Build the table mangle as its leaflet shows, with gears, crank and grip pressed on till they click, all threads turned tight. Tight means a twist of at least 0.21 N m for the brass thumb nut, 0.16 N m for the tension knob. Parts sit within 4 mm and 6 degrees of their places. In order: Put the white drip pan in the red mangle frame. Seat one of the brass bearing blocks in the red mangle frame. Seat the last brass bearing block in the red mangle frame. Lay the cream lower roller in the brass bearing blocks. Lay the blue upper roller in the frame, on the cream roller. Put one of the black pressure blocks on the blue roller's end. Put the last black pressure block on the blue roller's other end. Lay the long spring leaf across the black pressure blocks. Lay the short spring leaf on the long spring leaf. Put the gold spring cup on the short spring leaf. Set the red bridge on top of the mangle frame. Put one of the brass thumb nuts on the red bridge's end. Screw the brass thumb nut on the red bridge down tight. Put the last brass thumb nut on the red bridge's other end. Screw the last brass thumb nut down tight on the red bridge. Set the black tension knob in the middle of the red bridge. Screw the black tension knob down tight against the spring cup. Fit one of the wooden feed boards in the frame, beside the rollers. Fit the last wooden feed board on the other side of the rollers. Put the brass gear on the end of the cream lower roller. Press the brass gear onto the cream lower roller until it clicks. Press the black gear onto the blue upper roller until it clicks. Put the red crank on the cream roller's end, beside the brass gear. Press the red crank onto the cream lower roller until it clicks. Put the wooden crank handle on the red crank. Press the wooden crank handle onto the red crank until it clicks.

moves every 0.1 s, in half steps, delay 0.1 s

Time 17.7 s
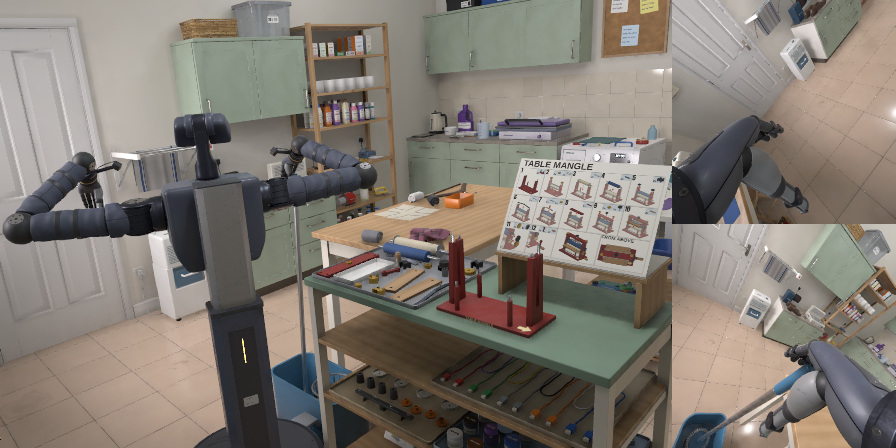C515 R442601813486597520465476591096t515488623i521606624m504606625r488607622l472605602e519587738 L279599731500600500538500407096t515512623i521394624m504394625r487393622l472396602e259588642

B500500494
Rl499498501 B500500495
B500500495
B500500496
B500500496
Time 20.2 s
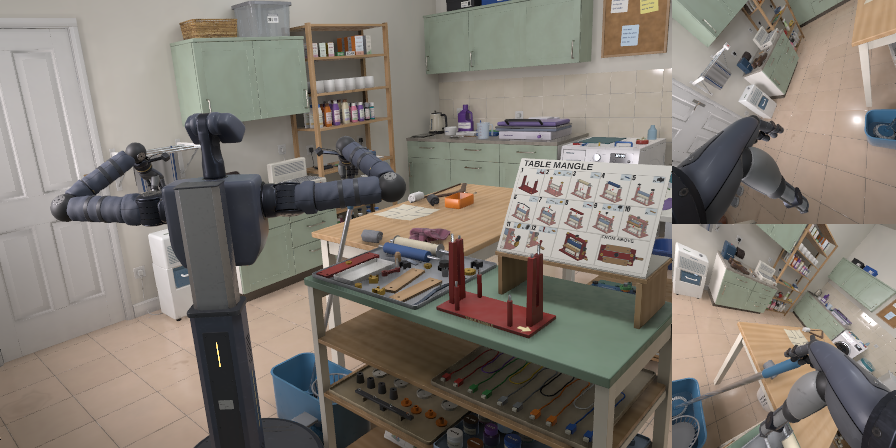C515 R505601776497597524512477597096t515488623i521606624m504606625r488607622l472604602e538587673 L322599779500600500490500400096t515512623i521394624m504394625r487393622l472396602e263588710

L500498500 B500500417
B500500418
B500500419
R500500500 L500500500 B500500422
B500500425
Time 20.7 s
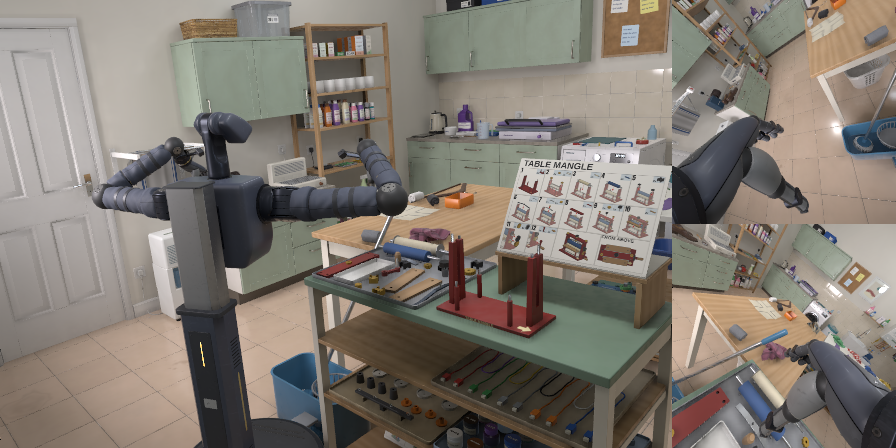C515 R533601738504597523541477588096t515488623i521606624m504606625r488607622l472604602e532587630 L359599797500600500460500408096t515512623i521394624m504394625r487393622l472396602e282588749

B500500430
B500500435
L498500499 B500500441
B500500447
B500500455
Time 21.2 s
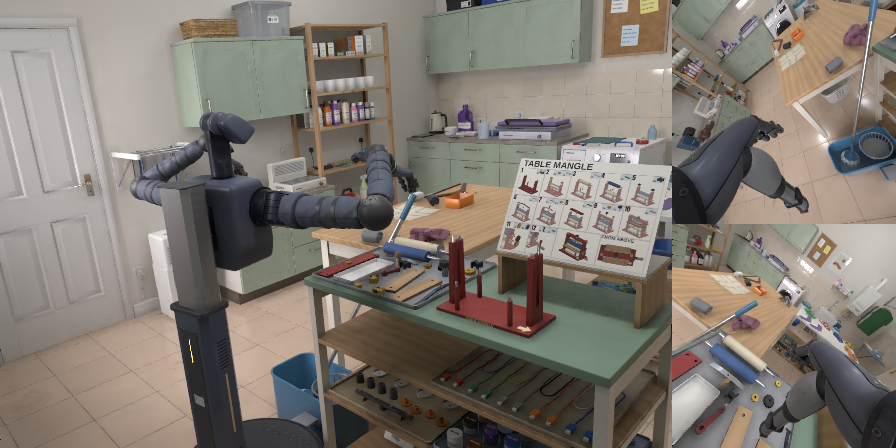C515 R546601701510597522562477575096t515488623i521606624m504606625r488607622l472604602e518587597 L394599802500600500438500422096t515512623i521394624m504394625r487393622l472396602e307588776

R499500502 B500500463
L497500501 B500500471
B500500480
R499498502 L497500501500498500500 B500500489
R498498504500498500500
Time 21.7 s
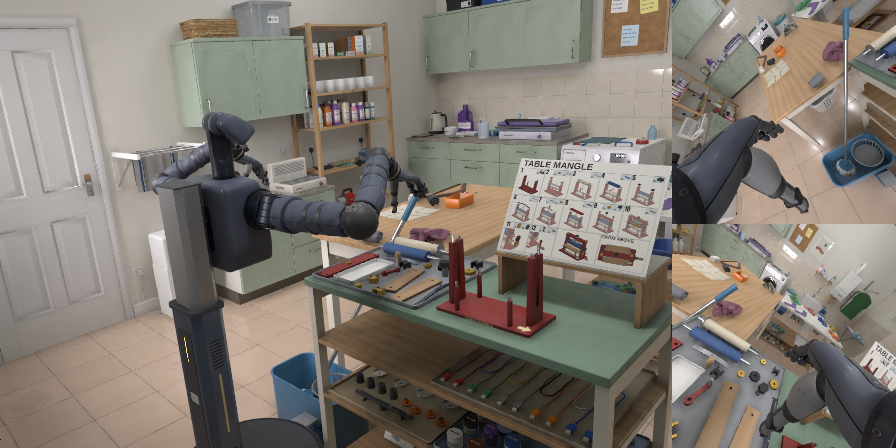C515 R549601682513597520572477566096t515488623i521606624m504606625r488607622l472604602e508587582 L411599802500600500428500431096t515512623i521394624m504394625r487393622l472396602e321588787

hold
hold
L498500499
hold
hold
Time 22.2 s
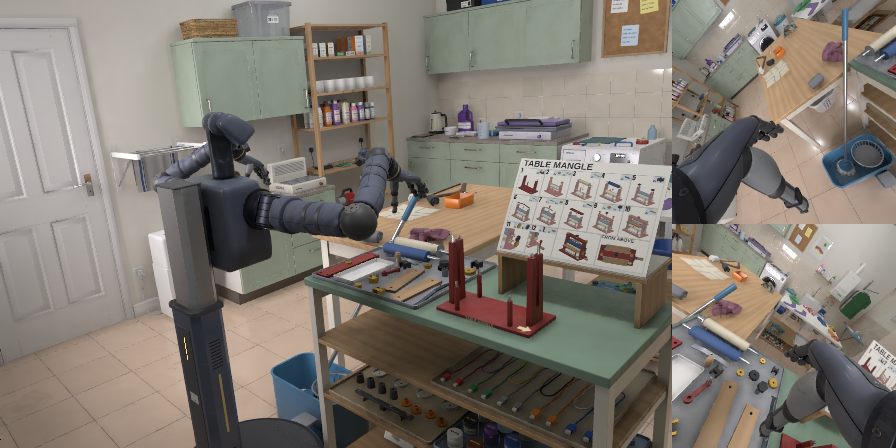C515 R549601681513597520571477566096t515488623i521606624m504606625r488607622l472604602e508587581 L411599802500600500428500430096t515512623i521394624m504394625r487393622l472396602e322588787

hold
R485522515498488499500
R470542529496476498500
R466550533494468499500
R466548533494466499500
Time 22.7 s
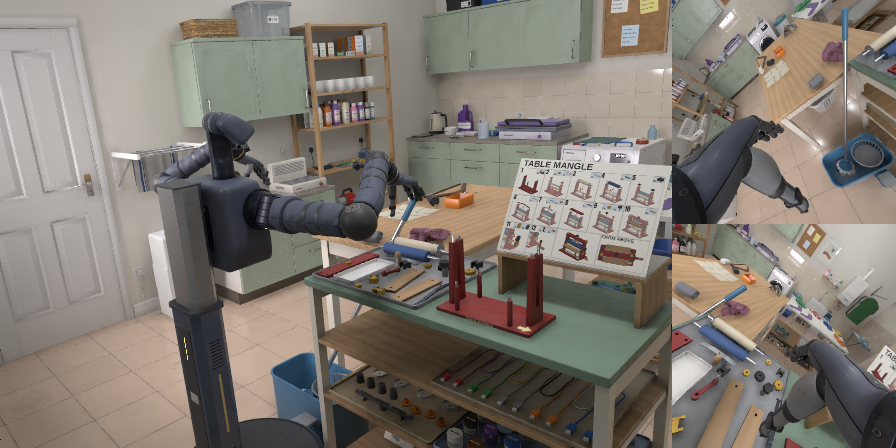C515 R546605684512597520565477572096t515488623i521606624m504606625r488607622l472604602e508588582 L411599802500600500428500430096t515512623i521394624m504394625r487393622l472396602e322588787

R466548533494464499500
R466546533494464498500
R467544531496464498500
R468542530494464499500
R470542530494464499500
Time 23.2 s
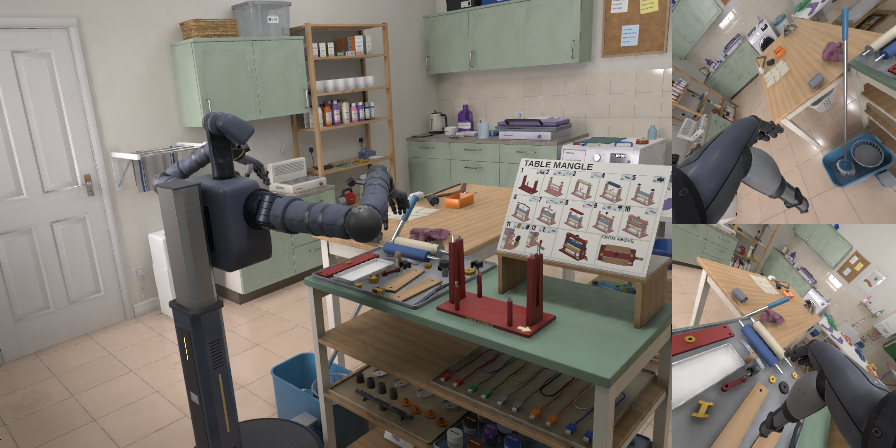C515 R536618693507598517538481591096t515488623i521606624m504606625r488607622l472604602e511590585 L411599802500600500428500430096t515512623i521394624m504394625r487393622l472396602e322588787

R470542530494464499500
R470540529494464499500
R470540529494464499500
R470542529494464499500
R470540529494464498500
